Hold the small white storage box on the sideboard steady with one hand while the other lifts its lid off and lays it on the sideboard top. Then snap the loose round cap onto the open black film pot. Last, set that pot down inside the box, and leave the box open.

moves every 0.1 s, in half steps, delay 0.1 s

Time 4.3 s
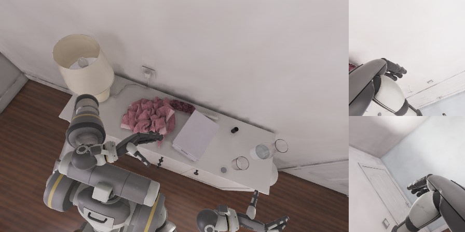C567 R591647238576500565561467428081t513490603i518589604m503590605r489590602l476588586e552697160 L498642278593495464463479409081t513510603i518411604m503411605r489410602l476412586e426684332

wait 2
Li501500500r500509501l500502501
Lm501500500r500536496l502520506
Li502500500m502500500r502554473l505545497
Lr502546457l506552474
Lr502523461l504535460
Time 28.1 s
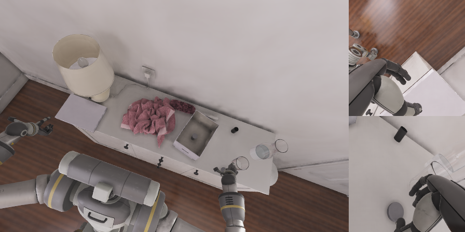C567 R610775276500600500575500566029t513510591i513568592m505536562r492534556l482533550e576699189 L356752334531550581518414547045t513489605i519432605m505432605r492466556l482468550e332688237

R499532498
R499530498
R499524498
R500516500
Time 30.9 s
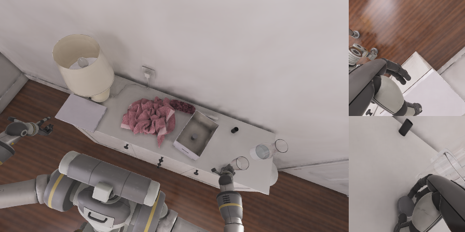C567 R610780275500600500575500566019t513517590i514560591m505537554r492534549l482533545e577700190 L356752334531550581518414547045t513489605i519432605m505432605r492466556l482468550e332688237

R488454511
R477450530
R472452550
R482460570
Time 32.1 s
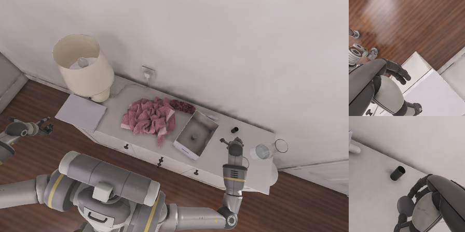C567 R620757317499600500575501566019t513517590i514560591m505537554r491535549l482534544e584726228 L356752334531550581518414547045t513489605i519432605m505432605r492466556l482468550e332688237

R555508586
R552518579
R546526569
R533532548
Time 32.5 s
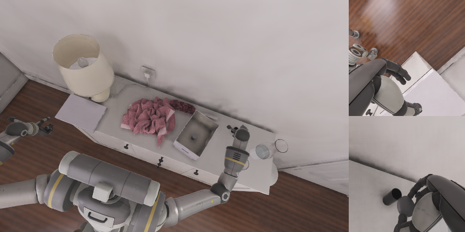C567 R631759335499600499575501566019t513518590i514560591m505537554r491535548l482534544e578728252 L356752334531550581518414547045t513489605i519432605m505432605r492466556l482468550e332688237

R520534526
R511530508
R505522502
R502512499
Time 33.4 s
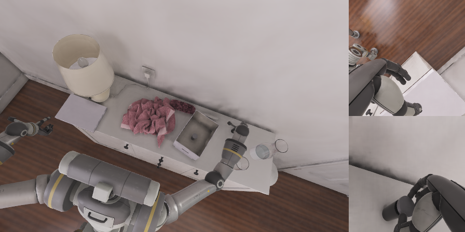C567 R635767340500600500575500566019t513518590i514560591m505537554r491535548l482534544e576730258 L356752334531550581518414547045t513489605i519432605m505432605r492466556l482468550e332688237

R501510502t501509498i502489496m500500499r500501499l500501500
R501508502t501510497i502488496l500501499
R500508500
R500508500m500501499r500500499
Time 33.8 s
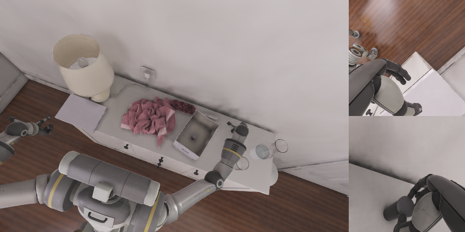C567 R635769340500600500575500566019t514517591i514560591m505537554r491536548l482535543e575730258 L356752334531550581518414547045t513489605i519432605m505432605r492466556l482468550e332688237

R500506500
R500506500
R500508500
R500508500
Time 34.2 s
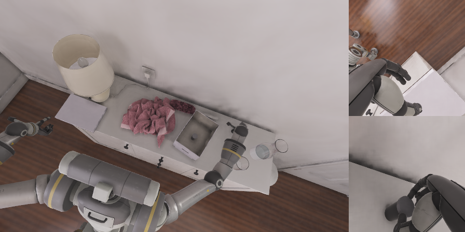C567 R635770340500600500575500566019t514517591i514560591m505538553r491536547l482535543e575731258 L356752334531550581518414547045t513489605i519432605m505432605r492466556l482468550e332688237

R498512501
R500516500
R500518500
R500514500
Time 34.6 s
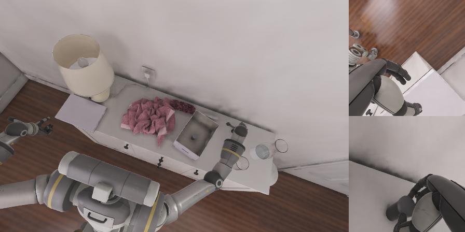C567 R635771340500600500575500566018t514518590i514559591m505538553r491536547l482535543e575731258 L356752334531550581518414547045t513489605i519432605m505432605r492466556l482468550e332688237

R500514500
hold
hold
hold
R502506499
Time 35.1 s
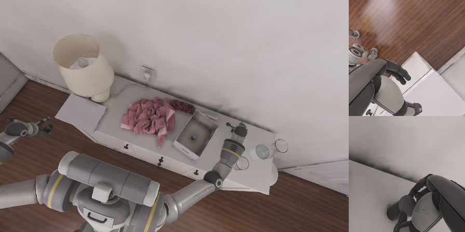C567 R635771340500600500575500566018t514518590i514559591m505538553r491536547l482535543e575732259 L356752334531550581518414547045t513489605i519432605m505432605r492466556l482468550e332688237

R502500499
R500492500
R499484498
R502482499
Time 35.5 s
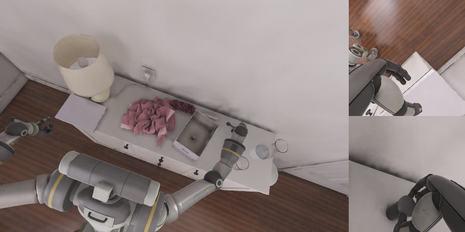C567 R635770340500600500575500566018t514518591i514559591m505538553r491536547l482535543e575731258 L356752334531550581518414547045t513489605i519432605m505432605r492466556l482468550e332688237

R500484500
hold
hold
hold
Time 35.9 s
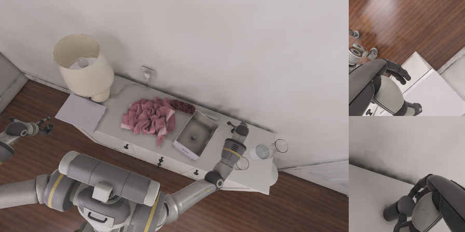C567 R635768340500600500575500566018t514518591i514559591m505538553r491536547l482535543e575730258 L356752334531550581518414547045t513489605i519432605m505432605r492466556l482468550e332688237

R502504499e501494497
R502508499
R502510499
R498514501t499509498
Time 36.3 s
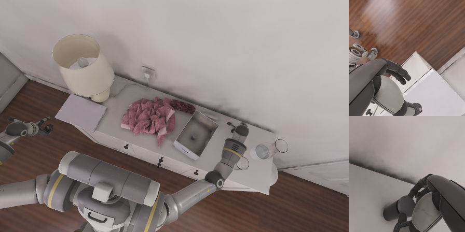C567 R635769340500600500575500566018t514518591i514559591m505538553r491536547l482535543e575730258 L356752334531550581518414547045t513489605i519432605m505432605r492466556l482468550e332688237

R498512501
R500510500
R500508500
R500506500
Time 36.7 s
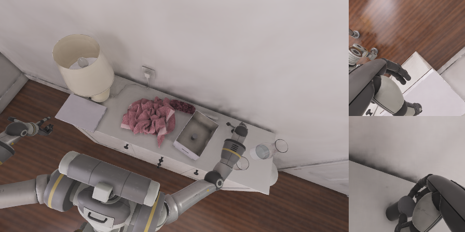C567 R635771340500600500575500566018t512518591i514559591m505538553r491536547l482535543e575730258 L356752334531550581518414547045t513489605i519432605m505432605r492466556l482468550e332688237

hold
hold
Rt502512496i503487494
Rt502517494i503482491
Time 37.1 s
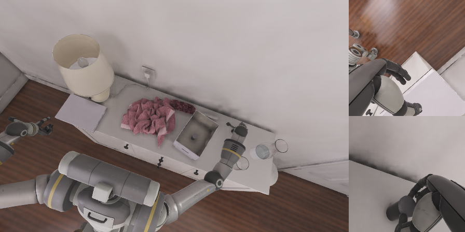C567 R635771340500600500575500566018t512518591i514559591m505538553r491536547l482535543e575731258 L356752334531550581518414547045t513489605i519432605m505432605r492466556l482468550e332688237

R500506500t502518494
R500506500i503481491
R500508500
R500512500
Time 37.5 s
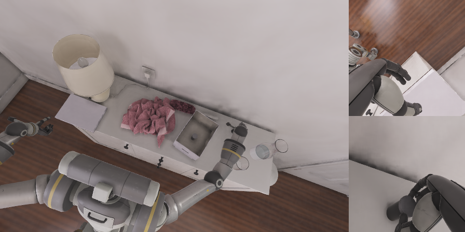C567 R635771340500600500575500566018t512518590i514559590m505538553r491536547l482535543e575731258 L356752334531550581518414547045t513489605i519432605m505432605r492466556l482468550e332688237

R500514500
R502516499
R502518499
R500520500
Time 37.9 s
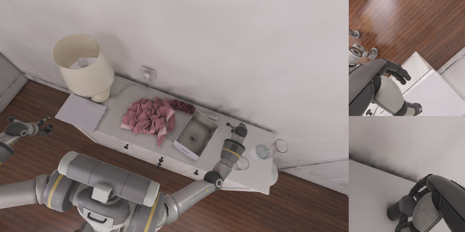C567 R635772340500600500575500566018t512518590i515558590m505538553r491536547l482535543e575731259 L356752334531550581518414547045t513489605i519432605m505432605r492466556l482468550e332688237

hold
hold
R500514500t503517496i502483494
R500508500t503514497i502486495
R502502499t503512497i502487496
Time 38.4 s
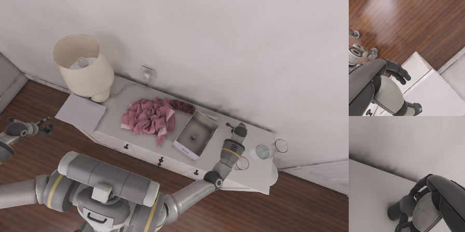C567 R635772340500600500575500566018t512518590i514559590m505538553r491536547l482535543e575731259 L356752334531550581518414547045t513489605i519432605m505432605r492466556l482468550e332688237

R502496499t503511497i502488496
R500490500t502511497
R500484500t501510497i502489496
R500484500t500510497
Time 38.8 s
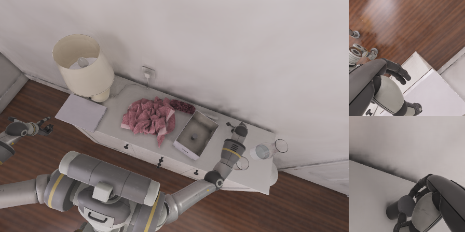C567 R635770340500600500575500566018t514518591i514559591m505538553r491536547l482535543e575730258 L356752334531550581518414547045t513489605i519432605m505432605r492466556l482468550e332688237

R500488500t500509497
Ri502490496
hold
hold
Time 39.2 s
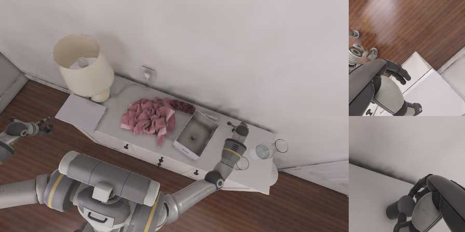C567 R635768340500600500575500566018t514518591i515559591m505538553r491536547l482535543e575730258 L356752334531550581518414547045t513489605i519432605m505432605r492466556l482468550e332688237

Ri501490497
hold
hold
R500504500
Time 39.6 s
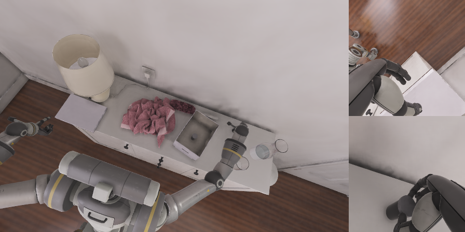C567 R635768340500600500575500566018t514518591i514559591m505538553r491536547l482535543e575730258 L356752334531550581518414547045t513489605i519432605m505432605r492466556l482468550e332688237

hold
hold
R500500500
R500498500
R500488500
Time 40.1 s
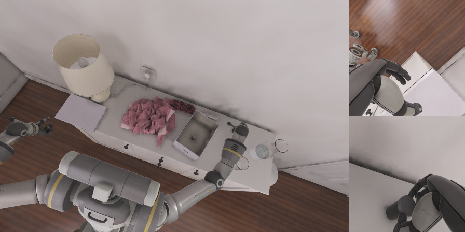C567 R635768340500600500575500566018t514518591i514559592m505538553r491536547l482535543e575730258 L356752334531550581518414547045t513489605i519432605m505432605r492466556l482468550e332688237

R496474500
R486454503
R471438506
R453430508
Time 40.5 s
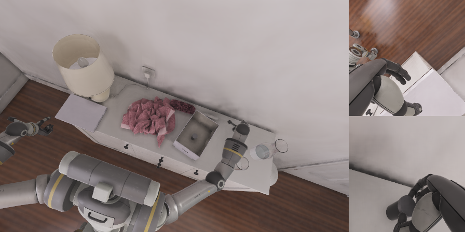C567 R632759341500600500575500566018t514518591i514559592m505538553r491536547l482535543e576727257 L356752334531550581518414547045t513489605i519432605m505432605r492466556l482468550e332688237

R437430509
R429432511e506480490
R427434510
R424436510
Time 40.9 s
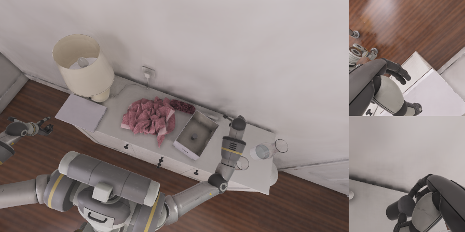C567 R617744343500600500575500566018t514518591i514559592m505538553r491536547l482535543e578723255 L356752334531550581518414547045t513489605i519432605m505432605r492466556l482468550e331688237

R420442507
R417448504
R412454500
R407466494
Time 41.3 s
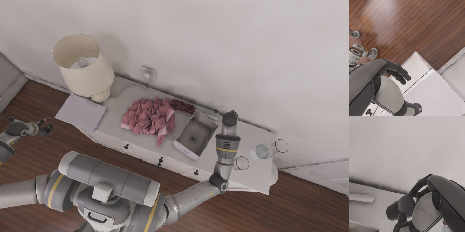C567 R599732344500600500575500566018t514518591i514559592m505538553r491536547l482535543e578721256 L356752334531550581518414547045t513489605i519432605m505432605r492466556l482468550e331688237

R405478490t500508498i502490496e501496502
R404490488e499498503
R403498486
R407508485
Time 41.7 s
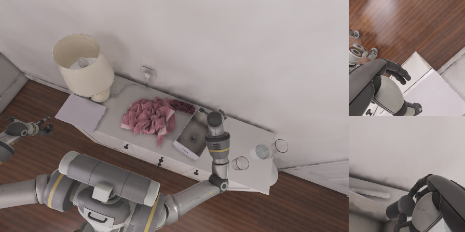C567 R577729341500600500575500566019t514518591i515559591m505538553r491536547l482535543e577722257 L356752334531550581518414547045t513489605i519432605m505432605r492466556l482468550e331688237

R416514485
R436514488
R456508493
R480504497
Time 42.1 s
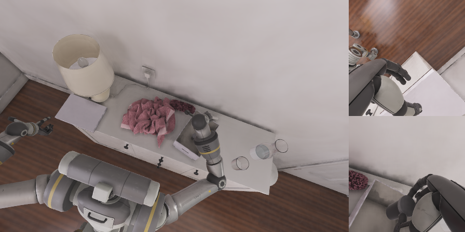C567 R563732338500600500575500566019t514518591i515559591m505538553r491536547l482535543e576724259 L356752334531550581518414547045t513489605i519432605m505432605r492466556l482468550e331688237

R495502498
hold
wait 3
R501500502
R501498502
